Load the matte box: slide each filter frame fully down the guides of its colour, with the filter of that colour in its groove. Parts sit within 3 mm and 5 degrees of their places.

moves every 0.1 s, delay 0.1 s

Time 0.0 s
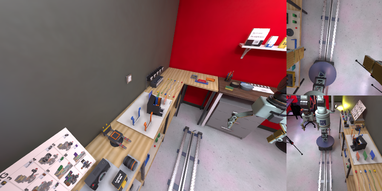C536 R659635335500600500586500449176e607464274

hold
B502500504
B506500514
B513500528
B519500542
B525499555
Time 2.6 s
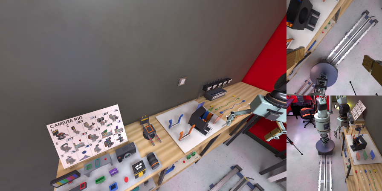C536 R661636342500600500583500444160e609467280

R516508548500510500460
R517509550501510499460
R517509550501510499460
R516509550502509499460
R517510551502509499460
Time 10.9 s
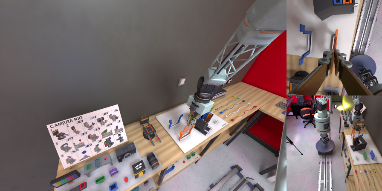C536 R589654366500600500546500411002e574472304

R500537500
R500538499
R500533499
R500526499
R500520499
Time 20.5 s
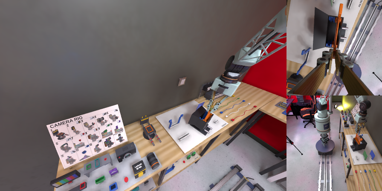C536 R627633382497600498563500423008e592473300

R497532498
R499535499500500500500
R500533500500500500500
R500526500
R500519500500500500500
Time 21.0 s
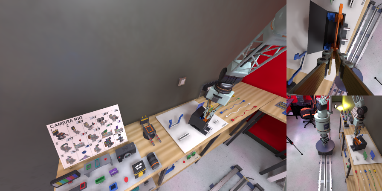C536 R627649380500600500563500423007e594478306

R500512500
R500506500
hold
hold
R500502500500500500510
R500502500500500500509
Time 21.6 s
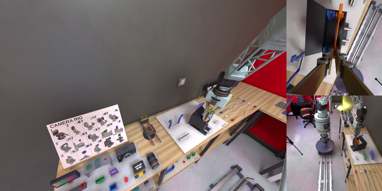C536 R626652381500600500563500423007e594480308

hold
hold
R500493500
R500483500
R501474503500500500513
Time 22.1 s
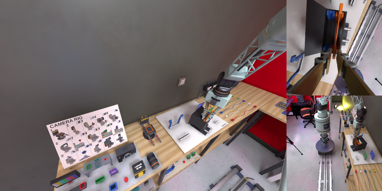C536 R626651380500600500563500423017e594478306

R504473508500501500500
R509481520499502501500
R516490534499503501500
R521497545499503500500
R523501550500504500500
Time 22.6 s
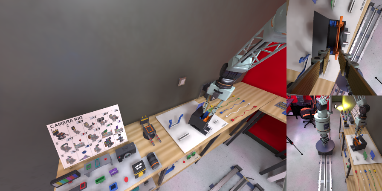C536 R631641390500600499561500421030e596481310

R524504551501504500500
R524507551502504499500
R524508551502504499500
R523508551502503499500
R524510551502504499500
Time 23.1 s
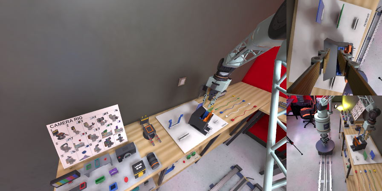C536 R643642416499600498555499417030e603500326

R523512551502504499500
R523515551502504499500
R523520550503504499500
R521526545503504498500
R518531538503503498500
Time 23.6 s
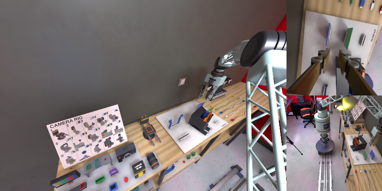C536 R655649441499600498549499413030e611529343

R512533527503502499500
R507529515502502499500
R503519505
R500509502
R500503500502500499500
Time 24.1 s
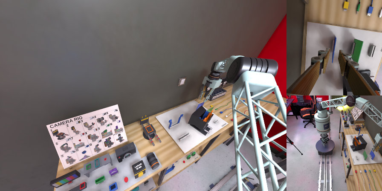C536 R659662450499600498547499412030e614543349

hold
R500500500
R500504501
R500512500
R500521500
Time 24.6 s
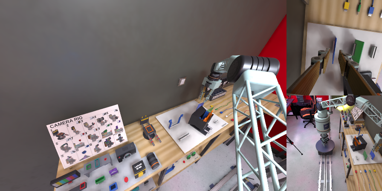C536 R659663451500600500547500412030e614542349

R500526500
R500524500
R500519500
R500512499
R500506500
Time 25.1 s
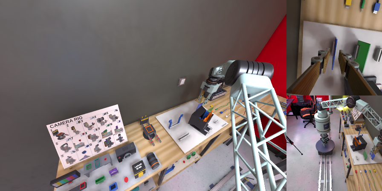C536 R659674451500600500547500412030e614547350

hold
hold
R500500500501500500470
hold
R500500499500500500500
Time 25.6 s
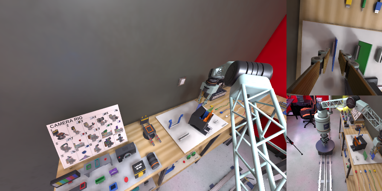C536 R659675451500600501547500412030e614547350

R500500500
hold
hold
hold
hold
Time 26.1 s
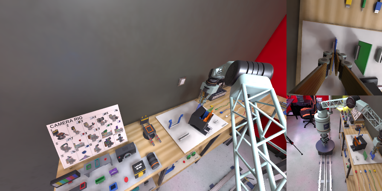C536 R659675451500600500547500412002e614547350

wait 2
R500488500
R500475500
R497459498
R492453495
R480454487
R469461479
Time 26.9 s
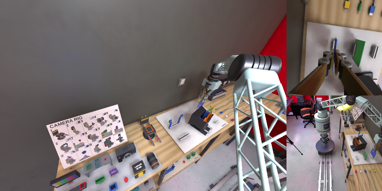C536 R657659449500600501547501412002e611532345

R461470474
R458475472
R456480470
R454483470
R454485470
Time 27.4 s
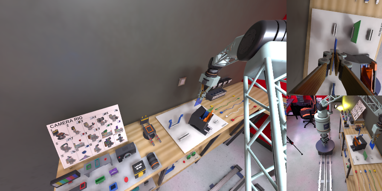C536 R637645435501600502547501412002e597506333

R454488470
R454490469
R454490470
R454491470
R453492470
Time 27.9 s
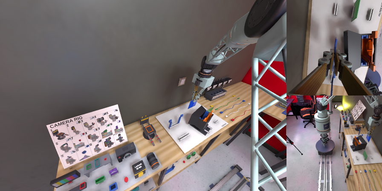C536 R613639420501600502547501412002e583488322

R454493469
R453493469
R453495469
R453498470
R456503471
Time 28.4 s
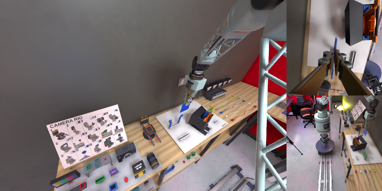C536 R589636404501600502547501412002e569476311

R461507474
R473513483
R486516492
R496513498
hold
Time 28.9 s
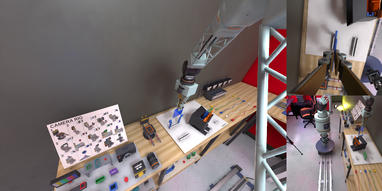C536 R574641394501600501547500412002e564475310

hold
hold
R500510501
R500518501
R500522501
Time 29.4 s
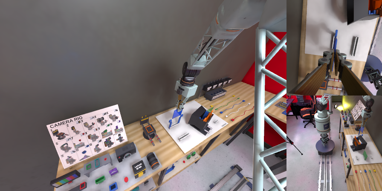C536 R574644395500600500547500412002e564476313

R500518500
R500515500
R500512500
R500510499
R500512500
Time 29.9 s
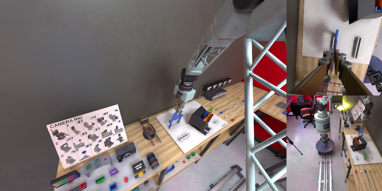C536 R574652395500600500547500412002e565480316

R500521500
R500530500
R500535500
R500536500
R500532500
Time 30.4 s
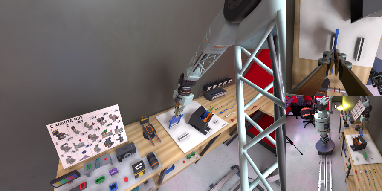C536 R574664395500600500547500412002e566487324

R500526500
R500519500
R500515500
R500510500
hold
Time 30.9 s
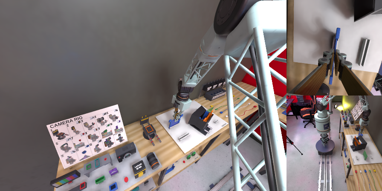C536 R574673395500600500547500412002e566492329

hold
R500507500500500500518
hold
hold
hold
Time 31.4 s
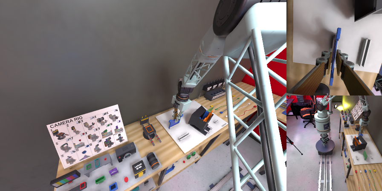C537 R574676395500600500547500412024e566493329

hold
hold
R497495498
R491486495
R481478490
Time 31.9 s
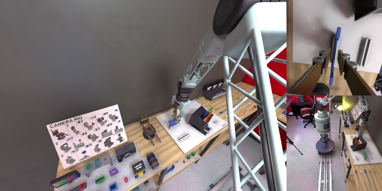C536 R572673394500600500547500411024e565491328

R472476485
R469480484
R474489486
R483497492
hold
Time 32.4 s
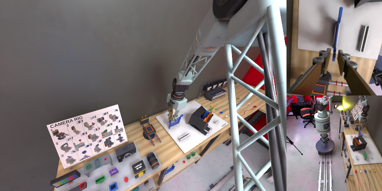C536 R560665387501600501547500411024e557483320

R498500500
hold
R500500500500500501476
hold
hold
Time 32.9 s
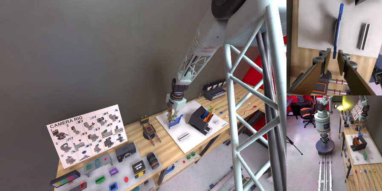C536 R559665387500600501547501411015e557483320

hold
hold
hold
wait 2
R500489500
R500475500
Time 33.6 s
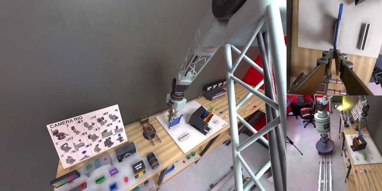C536 R559665387500600500547501411007e557482319

R500459500
R502450500500499500500
R505446500499497499500
R510446499499496500500
R517448500499496500500
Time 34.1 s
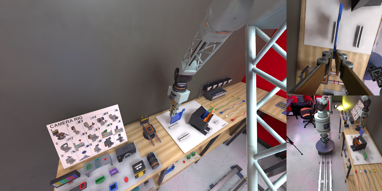C536 R561642387500600501549501413007e557470304

R525451499499496500500
R534457500500496500500
R542465499500497499500
R549475499499497499500
R553482500499496499500
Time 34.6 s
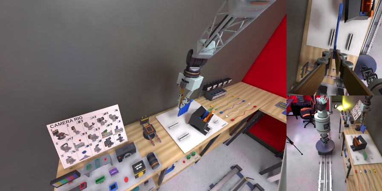C536 R577619387499600501554501416007e565463293

R556490500500496499500
R557495499500497498500
R557497499500497498500
R556499499500496498500
R553501499500496498500
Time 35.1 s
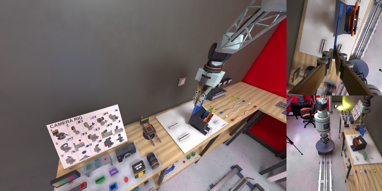C536 R605615386498600500560501420007e579465292

R546505499500497498500
R531509499
R516511499
R505508500
R500504500
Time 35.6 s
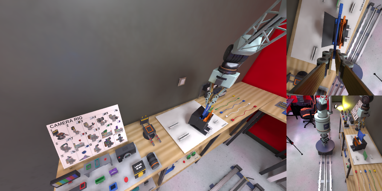C536 R622618386499600500563501422007e586468295

hold
hold
R502508502499499503500
R504516504497499505500
R505520505497500505500
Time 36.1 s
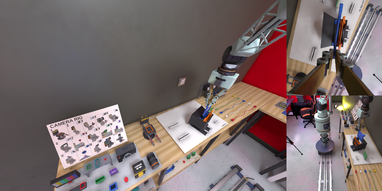C536 R623621386498600499564501423007e588471298

R503515503498500503500
R503512502
R502513502
R499517500502501498500
R497520497503500497500
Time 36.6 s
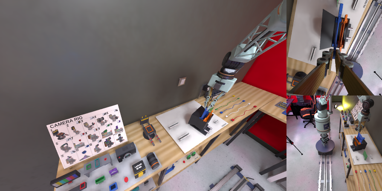C536 R624629388494600496564501423007e591475303

R496522496504500496500
R497527498502500497500
R498530499
R499532500500500500500
R500530500500500500500
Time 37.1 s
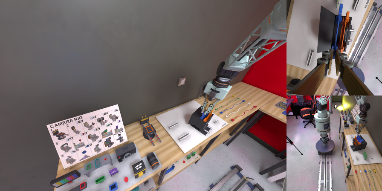C536 R622642386499600501563501423008e591478307

R500523500
R500515500
R500511500
R500506500
R500502500
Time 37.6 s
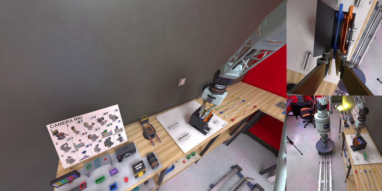C536 R622652386500600501563501423008e592481311

hold
hold
R500502500500500500510
R500502500500500500509
hold
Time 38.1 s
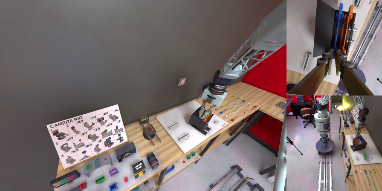C536 R622652386499600501563501423017e592481311

hold
R500499500
R500489500
R500476500500500500533
R500461499
R500456500
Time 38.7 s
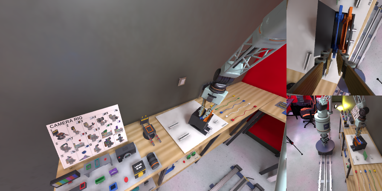C536 R622646386500600501563501423023e590477306

R500461500
R500472500
R500487500
hold
hold
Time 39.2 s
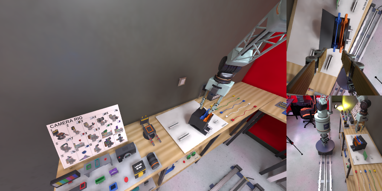C536 R622631386500600501563501423050e588472300

hold
hold
hold
hold
hold
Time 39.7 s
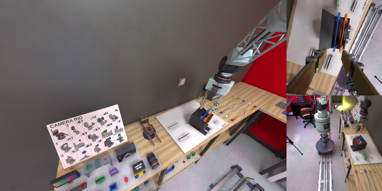C536 R622631386499600501563501423050e588472300

hold
hold
hold
hold
hold
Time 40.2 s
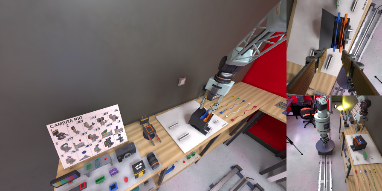C536 R622631386499600501563501423050e588472300

done
